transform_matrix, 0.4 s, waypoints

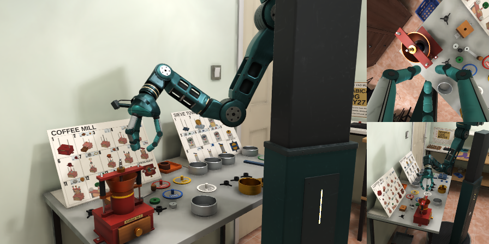R 92 449 252, -14 16 -98, 64 -74 -21, 36, tips 0 -26 152, 23 13 152, -23 13 152. Base. Camera -766 576 481, 94 -29 -18, -30 -95 -2
matrix: 0.760 0.636 -0.137 0.092 0.650 -0.742 0.164 0.449 0.003 -0.214 -0.977 0.252; gripper: 0.036; thumb: 0.000 -0.026 0.152; index: 0.023 0.013 0.152; middle: -0.023 0.013 0.152
base: 0.000 0.000 0.000

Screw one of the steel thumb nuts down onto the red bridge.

matrix: 0.562 0.823 -0.082 0.130 0.827 -0.560 0.055 0.376 -0.001 -0.099 -0.995 0.169
